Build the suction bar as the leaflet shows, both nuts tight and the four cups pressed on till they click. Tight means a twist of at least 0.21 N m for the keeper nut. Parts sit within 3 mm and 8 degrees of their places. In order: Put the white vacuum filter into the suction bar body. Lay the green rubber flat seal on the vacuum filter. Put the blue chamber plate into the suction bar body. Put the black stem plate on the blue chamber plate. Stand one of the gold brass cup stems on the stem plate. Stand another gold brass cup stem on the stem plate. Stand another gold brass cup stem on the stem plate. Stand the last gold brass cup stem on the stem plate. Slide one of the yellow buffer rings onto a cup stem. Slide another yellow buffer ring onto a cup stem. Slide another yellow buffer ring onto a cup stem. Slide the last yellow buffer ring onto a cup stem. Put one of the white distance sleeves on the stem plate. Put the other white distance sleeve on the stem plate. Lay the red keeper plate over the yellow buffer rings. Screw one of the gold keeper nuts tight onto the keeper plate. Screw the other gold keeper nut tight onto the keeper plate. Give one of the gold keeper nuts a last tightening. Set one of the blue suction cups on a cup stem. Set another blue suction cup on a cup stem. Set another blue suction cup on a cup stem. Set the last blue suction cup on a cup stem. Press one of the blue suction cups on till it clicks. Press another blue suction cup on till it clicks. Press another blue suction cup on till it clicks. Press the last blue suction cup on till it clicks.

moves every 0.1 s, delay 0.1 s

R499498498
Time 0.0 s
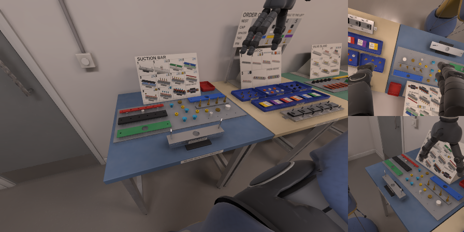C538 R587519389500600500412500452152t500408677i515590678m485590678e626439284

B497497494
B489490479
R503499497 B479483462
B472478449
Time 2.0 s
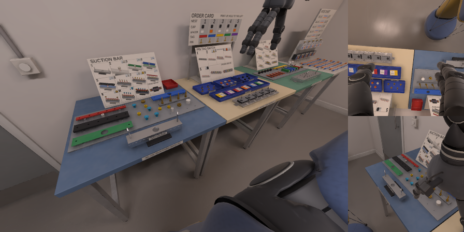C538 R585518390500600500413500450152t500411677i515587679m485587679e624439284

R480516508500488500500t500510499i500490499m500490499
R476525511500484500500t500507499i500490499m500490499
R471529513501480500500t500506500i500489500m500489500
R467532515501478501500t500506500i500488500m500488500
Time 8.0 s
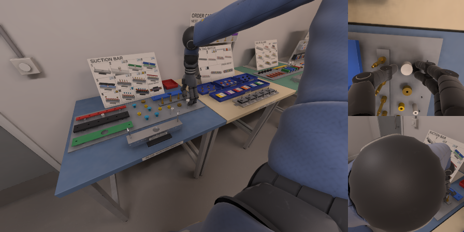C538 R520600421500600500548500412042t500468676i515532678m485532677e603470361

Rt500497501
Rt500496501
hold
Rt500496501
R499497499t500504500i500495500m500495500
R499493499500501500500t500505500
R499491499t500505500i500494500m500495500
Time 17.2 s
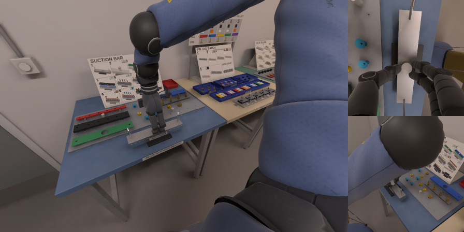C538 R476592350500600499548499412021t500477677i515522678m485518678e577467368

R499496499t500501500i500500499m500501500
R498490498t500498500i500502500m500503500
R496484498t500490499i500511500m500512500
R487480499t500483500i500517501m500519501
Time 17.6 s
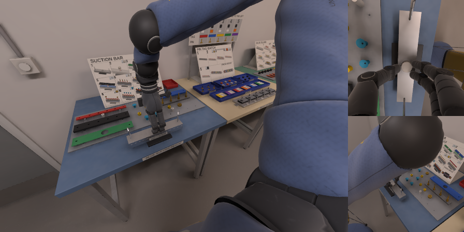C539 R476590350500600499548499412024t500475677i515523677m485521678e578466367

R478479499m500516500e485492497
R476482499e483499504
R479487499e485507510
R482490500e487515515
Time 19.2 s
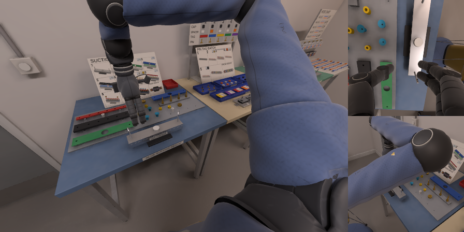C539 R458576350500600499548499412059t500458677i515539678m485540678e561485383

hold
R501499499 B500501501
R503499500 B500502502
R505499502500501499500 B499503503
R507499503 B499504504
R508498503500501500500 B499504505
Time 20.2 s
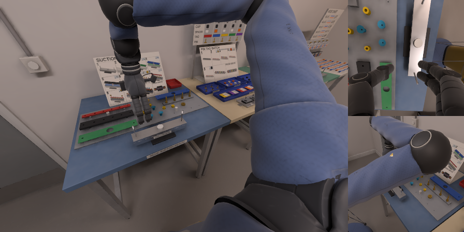C539 R463576353500600498546499411059t500458677i515540678m485540678e567485383

R517499507500502500500e523500495 B498509510
R519500509501502500500 B498510511
R519499509501502500500 B497510512
R520498509500503499500 B497511513
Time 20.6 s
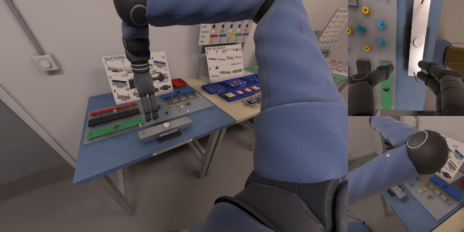C539 R471576357499600499543499410059t500458677i515540678m485540678e576485381

R522498509500503499500e526501493 B497512513
R522499510500503500500e528500491 B497513514
R524499510500503500500e530501490 B497513515
R525498510501503499500e529501490 B497513515
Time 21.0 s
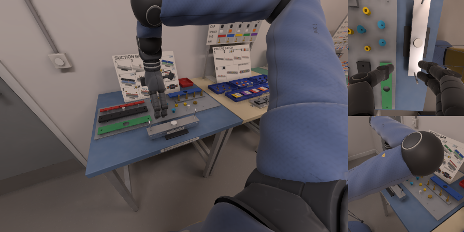C539 R480576362500600498539499408059t500458677i515540678m485540678e587485378

R527498510501503499500e529502489 B496514516
R527499510500503500500e531502487 B496514516
R527499509500503500500e531502486 B497514516
R528498509501503499500e530501486 B497515517
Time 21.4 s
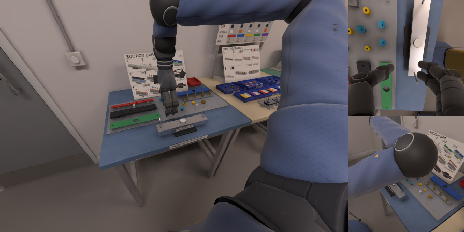C539 R492576367499600498535499406059t500458677i515540678m485540678e600485373

R528498509501504499500e529501485 B496515517
R528498509500504499500e529501484 B496515517
R529498509500503500500e529502483 B496515517
R529499508500503500500e528502482 B496515516
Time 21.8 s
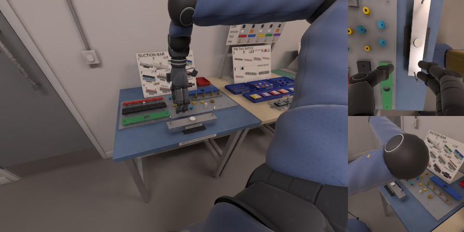C538 R504576372500600499530499405059t500458677i515540678m485540678e612485366

R529499507501503499500e526501482 B496515516
R528499507501504499500e524501482 B496514516
R527498507500503499500e523500481 B497514516
R528498507500503499500e523500481 B497514516
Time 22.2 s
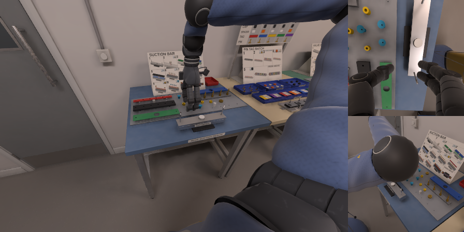C538 R517576376499600499525499403059t500458677i515540678m485540678e624485358

R527499506501503499500e522501481 B496514516
R526498505501503499500e521501482 B496513515
R525498504500503499500e519501483 B497513514
R524498504500503500500e517501483 B497512514
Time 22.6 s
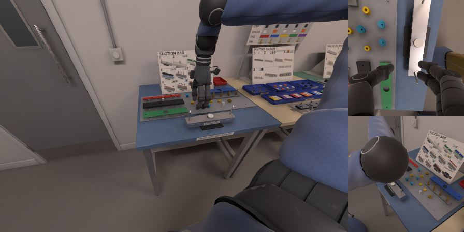C538 R529576379499600499521499402059t500458677i515540678m485540678e633485350

R522499504500503500500e516501483 B497511513
R522499503501503499500e514501484 B497511512
R520499503501502499500e512501486 B498510512
R518498502501502499500e512501487 B498509511
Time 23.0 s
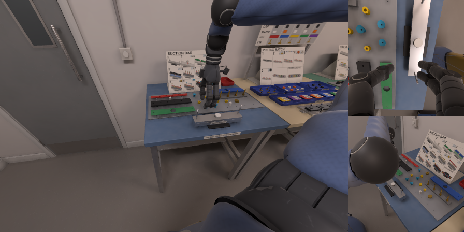C538 R539576382499600498516499401059t500458677i515540678m485540678e640485342

R517498502500502499500e511500487 B498509510
R516499501e510501488 B498508509
R513498501500501499500e509502491 B498507507
R512498501500502500500e508502492 B498506507
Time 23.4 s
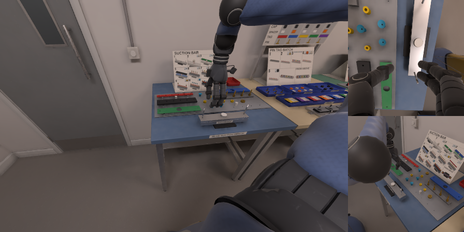C538 R546576383499600499514499401059t500458677i515540678m485540678e644484336

R510499500e507502492 B499505506
R508499500501501499500e505502494 B499504505
R505499500e504502496 B499504503
R503498499e504502497 B500503502
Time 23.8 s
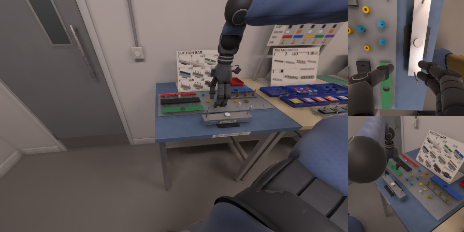C538 R551576384499600499512499401059t500458677i515540678m485540678e647484333

R502498499e504502498
hold
hold
hold
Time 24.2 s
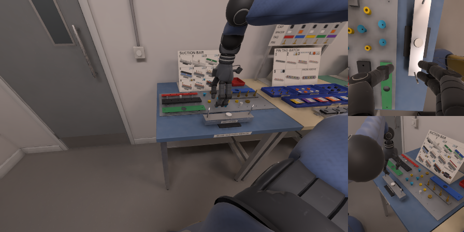C538 R552576384500600499512499401059t500458677i515540678m485540678e647484332

R499498498
hold
hold
R496494500e495489496
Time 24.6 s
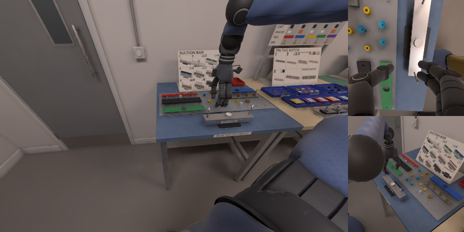C538 R552576384500600499512499401059t500458677i515540678m485540678e647484332

R490490502e486474491
R480490506e475462492
R472496510e466460499
R465505514500501500500e463471513
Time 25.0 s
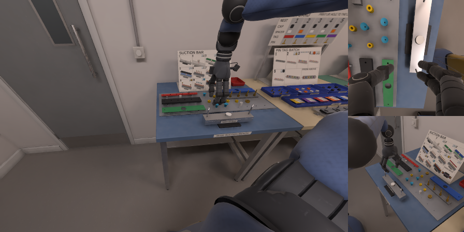C538 R548574386500600499512499401059t500458677i515540678m485540678e639472329

R461513516e465487525
R459518516
R459520515500500501500
R460520515
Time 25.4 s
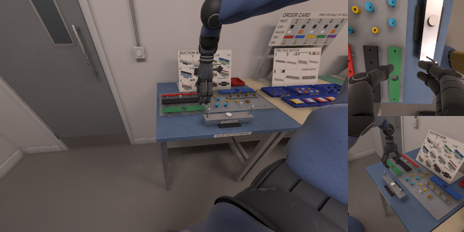C538 R532579392502600498511498401059t500458677i515540678m485540678e621462338

R462520514
R469518511500501502500
R476516508e488516525
R485513505e498522522
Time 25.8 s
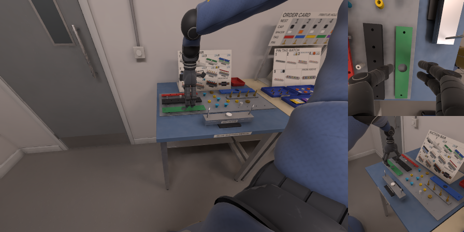C539 R516588398502600497511497401059t500458677i515540678m485540678e606461350

R492510502e503520516
R497505500e504512509
Re503505504
hold
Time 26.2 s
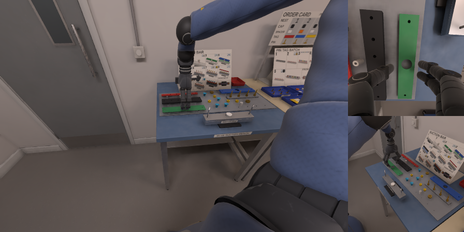C539 R512593400500600497510497401059t500458677i515540678m485540678e604467356

R499499498
hold
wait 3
R501501497
R502504496500499500500
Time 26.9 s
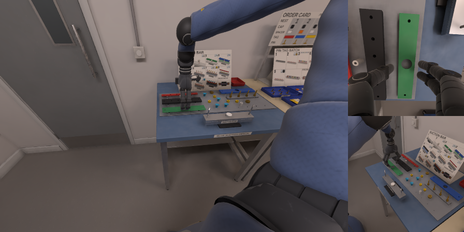C539 R511593400500600497510497401059t500458677i515540678m485540678e605467357

R502509497
R501512498
R500512499
R499509499
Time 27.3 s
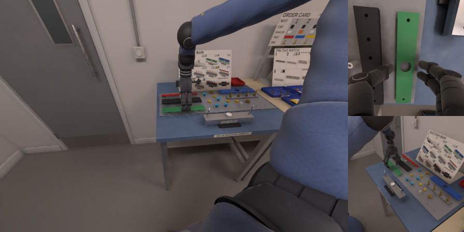C539 R512597399500600497511497401059t500458677i515540678m485540678e605469358

R499505499
R500502499
hold
hold
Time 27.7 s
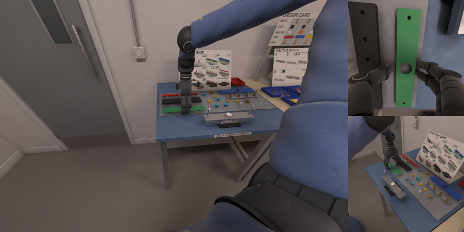C538 R512600400500600498511498401058t500459677i515540678m485540678e605470359

R500500498t500505500i500495500m500495500
R500499498
Rt500505500i500495500
Rt500505500i500495500m500495500
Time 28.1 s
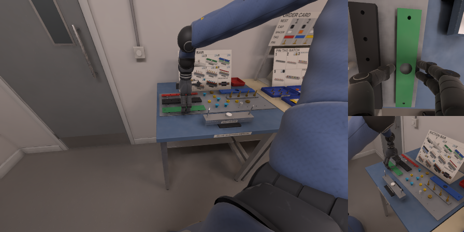C539 R512599400500600498511498401051t500462677i515535678m485535678e605470359

Rt500506500i500495500
Ri500499500m500495500
Rt500503499i500498499m500499500
Rt500507498i500494499m500496499
R499499499t500512497i500491498m500492498
R500495499t500512497i500491498
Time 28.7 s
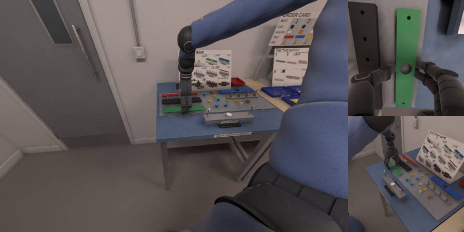C539 R512599399500600498511498401046t500465677i515533678m485533678e605470359

R501490498t500513497i500490498m500491498
R505483496
R510477494m500490498
R520474490e525499482
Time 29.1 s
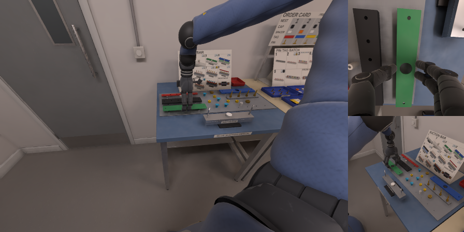C539 R514595399500600497511497401044t500466676i515532678m485533678e606469357

R529472486e534502477
R536470483501500500500e539503472
R539468482e539503469
R541471480e539506468
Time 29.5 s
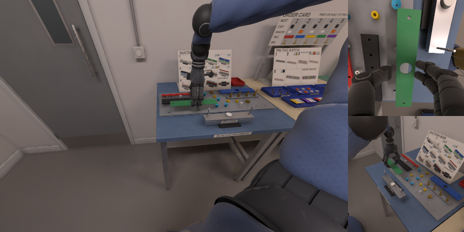C539 R527583393499600499511499401044t500466677i515532678m485532678e620469346

R543476480e538511470
R544482480e539517472
R544488480500500498500
R540494482
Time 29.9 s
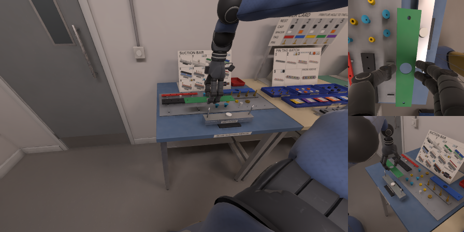C538 R546574386498600499511499401044t500466677i515532678m485532678e639474332

R534497484
R530499485500500499500e523515478
R530500485e518502469
R530500486e512490464
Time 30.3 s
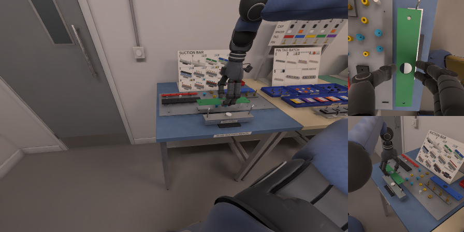C538 R561573379498600500511500401044t500466677i515532678m485532678e652483322

R522502489e507489471
R513506493e504495484
R505505497e502499493
hold
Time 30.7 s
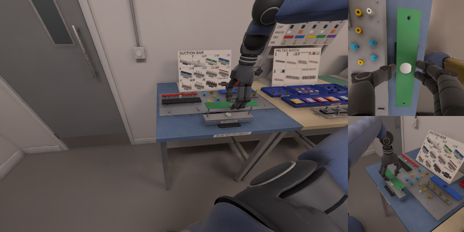C538 R569576376499600500511500401044t500466677i515532678m485532678e656479310

hold
hold
R500498498
hold
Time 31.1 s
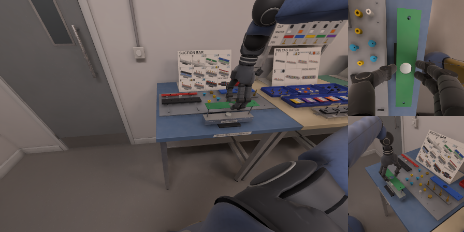C538 R570576376500600500511500401044t500466677i515532678m485532678e656478309

hold
hold
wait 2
R500500499e500497496
R501501499e498492493
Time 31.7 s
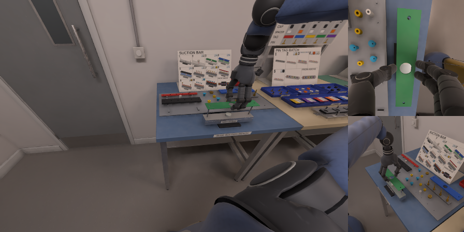C538 R570576376500600500511500401044t500466677i515532678m485532678e656479309

R501502498e497492493
R500502498e498493494
R500501499e497492494
R500500499e496491493
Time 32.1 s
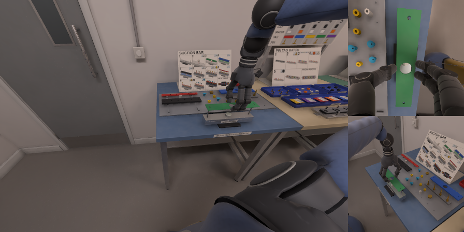C538 R570577376500600500511500401044t500466677i515532678m485532678e654474307

R499501498e496492493
R499498498e505507502
R500497499
hold
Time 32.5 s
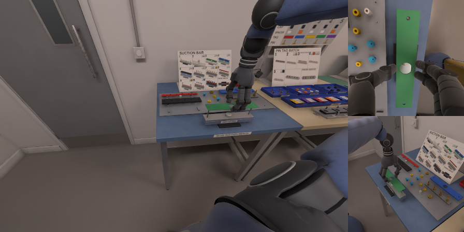C538 R570578376500600500512500401044t500466677i515532678m485532678e653471305

hold
hold
hold
hold
Re498496496
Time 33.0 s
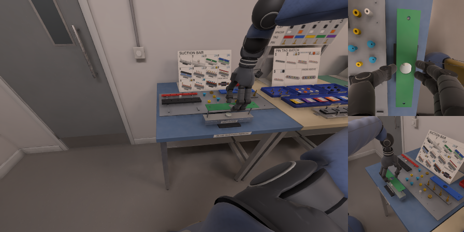C538 R570578376500600500512500401044t500466677i515532678m485532678e653472306

Re495490493
R500499498e495490493
R500500499e497493495
R500501499e500499498
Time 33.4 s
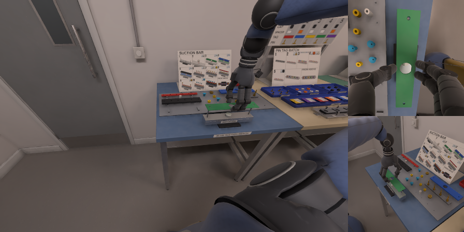C538 R570578376500600500512500401044t500466677i515532678m485532678e651468304

R500501499e502503500
R500503499e503505502
R499504499e503505503
R499497498
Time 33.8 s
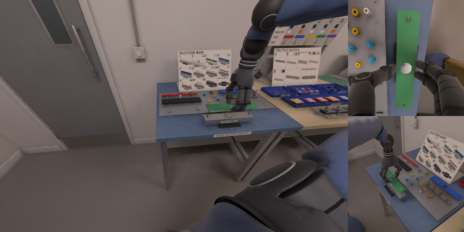C538 R570579376500600500512500401044t500466676i515532678m485532678e650468303

Rt500508498i500493499m500493499
Rt500506499i500494499m500495499
Rt500505499i500494499m500495499
Rt500504500i500495500m500495500
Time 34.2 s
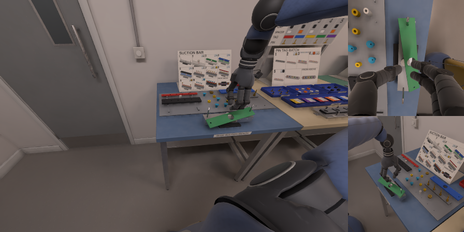C538 R570578376500600500511500401018t500480673i515520676m485521676e650467303

Rt500504500i500496500m500496500
Rt500504500i500496500m500496500
Rt500504499i500496499m500496499
R500498499t500504500i500496500m500496500
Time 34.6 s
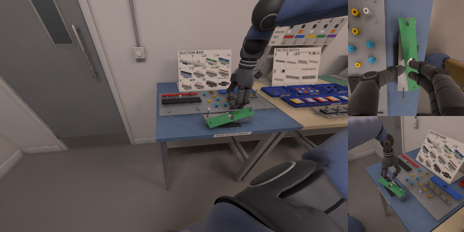C538 R570579376500600500511500401008t500485673i515515676m485516675e650467303

Rt500497504i500501503m500501503
Rt500497504i500501503m500501503
Rt500499503i500499502m500499502
Rt500503501i500495500m500496500
